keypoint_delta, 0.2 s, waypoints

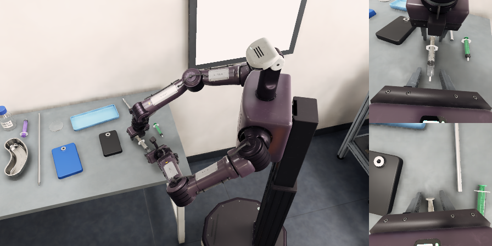R -267 1480 1268, -21 93 29, 80 0 60, 46. L -185 1478 1154, -46 64 62, 80 0 59, 46. Base. Camera 1495, 0 74 68, 100 1 0

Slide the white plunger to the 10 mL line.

R502489497496501497503501503 L505493494 B500500500
